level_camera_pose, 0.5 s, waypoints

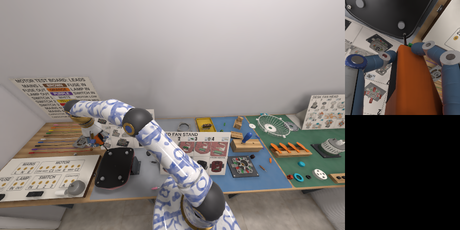R -417 577 369, -3 100 2, -100 -3 -1, 34, tips 0 -18 144, 28 7 145, -23 16 145. Base. Head -15 45. Camera 1613, 0 71 71, 100 0 0
R396644342497600502400497499034t500500500i500500500m500500500 B500500500 E500500

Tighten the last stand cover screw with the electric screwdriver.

R396642342497600502400497499020t500520488i464487480m528484483 E501500
